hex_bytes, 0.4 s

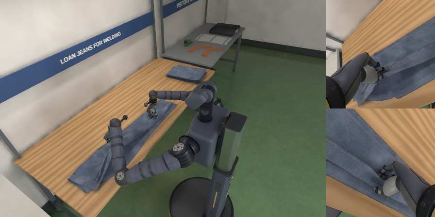R -121 1152 1298, 42 86 -27, -73 50 46, 28, tips 15 25 124, 23 68 125, 6 66 125, -10 40 66, -21 39 60. L -367 1046 934, 18 98 -11, 83 -21 -52, 0, tips 12 -39 125, 25 -48 125, 7 -53 126, -10 -43 56, -22 -42 51. Base. Camera 1184, -3 63 77, 100 4 0

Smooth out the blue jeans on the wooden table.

7FC8417FC800800800DB580284A8018007BC8008007B1801800800800800800800800800800800800800FF9800800800800800800800800800800800800800800800800800800
